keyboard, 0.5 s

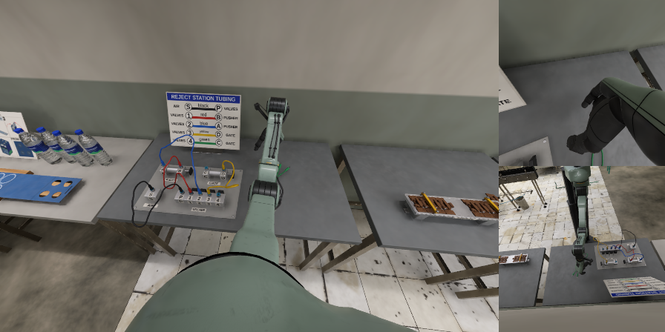R 70 577 651, -48 87 -15, 68 47 56, 48, tips 20 11 148, 20 102 150, 8 52 90, -13 48 79. Base. Head -15 48. Camera 737, 0 74 67, 100 0 0

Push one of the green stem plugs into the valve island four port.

> d34 f42 w5 k6 e32 l6
